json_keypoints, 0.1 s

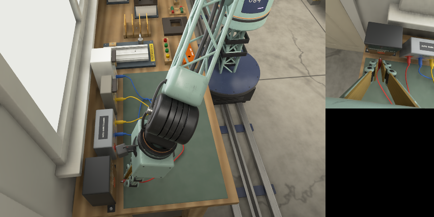R 954 -645 807, -1 -35 -94, -100 1 1, 11. Base. Camera 1226 -573 1546, -58 6 -82, 10 100 0
{"arm": {"points": [954.7, -603.5, 919.9, 969.6, -645.2, 807.3, 938.1, -645.0, 807.4]}, "base": [0.0, 0.0, 0.000]}

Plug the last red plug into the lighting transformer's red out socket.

{"arm": {"points": [953.2, -605.9, 918.9, 963.4, -648.4, 806.7, 943.4, -648.4, 806.6]}}
